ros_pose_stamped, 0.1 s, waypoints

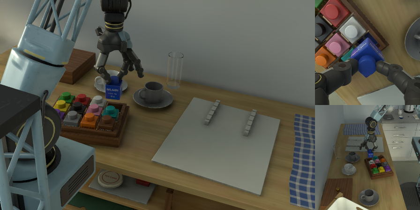R 612 69 184, 1 -1 -100, 88 -47 1, 26, tips 0 -26 175, 30 95 176, 0 23 177, -30 95 176. Base. Camera -494 -529 849, 79 31 -53, 40 -91 7
pose: {position: {x: 0.6120, y: 0.0693, z: 0.1841}, orientation: {x: 0.856, y: 0.517, z: 0.002, w: 0.004}}
gripper: {position: 0.0256}
thumb: {thumb_x: 0.0000, thumb_y: -0.0261, thumb_z: 0.1751}
index: {index_x: 0.0303, index_y: 0.0949, index_z: 0.1761}
middle: {middle_x: 0.0000, middle_y: 0.0228, middle_z: 0.1771}
ring: {ring_x: -0.0303, ring_y: 0.0954, ring_z: 0.1763}
base: {forward: 0.0000, left: 0.0000, turn_left: 0.000}

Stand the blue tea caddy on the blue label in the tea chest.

pose: {position: {x: 0.6141, y: 0.0684, z: 0.1440}, orientation: {x: 0.856, y: 0.517, z: 0.002, w: 0.003}}
gripper: {position: 0.0116}
thumb: {thumb_x: 0.0000, thumb_y: -0.0159, thumb_z: 0.1720}
index: {index_x: 0.0303, index_y: 0.0945, index_z: 0.1763}
middle: {middle_x: 0.0000, middle_y: 0.0080, middle_z: 0.1720}
ring: {ring_x: -0.0303, ring_y: 0.0953, ring_z: 0.1764}
